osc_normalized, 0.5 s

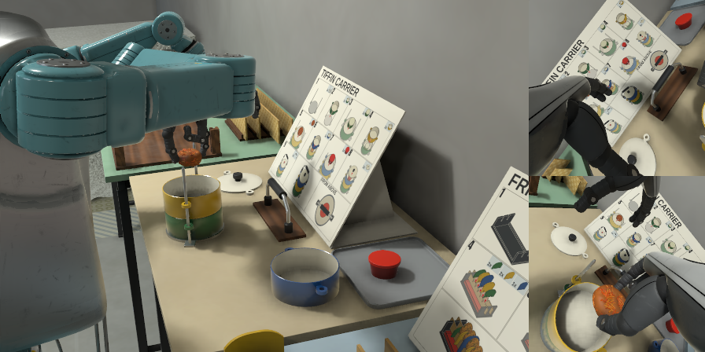R 462 135 172, 0 0 -100, 99 -14 0, 28, tips 15 18 124, 15 77 125, 6 45 63. L 600 204 203, 0 0 -100, -76 65 0, 96, tips 15 26 115, 22 -119 116, 4 -120 117. Base. Camera -181 -893 614, 58 72 -38, 77 -64 -4

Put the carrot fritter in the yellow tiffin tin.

[0.004, -0.007, -0.493, -0.009, -0.008, 0.006, 0.72, 0.000, -0.020, 0.003, -0.001, 0.029, 0.003, 0.000, -0.007, 0.013, 0.000, 0.000, 0.000, 0.000, 0.000, 0.000, -1.00, 0.000, 0.000, 0.000, 0.000, 0.000, 0.000, 0.000, 0.000, 0.000, 0.000, 0.000, 0.000]
